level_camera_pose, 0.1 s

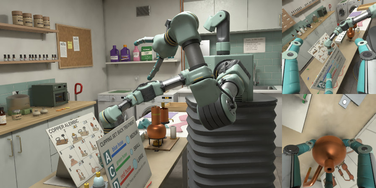R -173 516 1366, 0 100 0, -94 0 34, 76, tips 0 -45 146, 40 23 146, -40 23 146. L 45 0 1073, -40 40 82, 86 -14 49, 142, tips 0 82 147, 71 -41 147, -71 -41 147. Base. Camera 569, -1 13 99, 100 4 0
R457629591500600500406500534076t500500500i500500500m500500500 L511500518460540582586486549142t500500500i500500500m500500500 B500500500

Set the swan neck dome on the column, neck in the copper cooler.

R457628591500600500406500534060t500524494i468482489m533482489
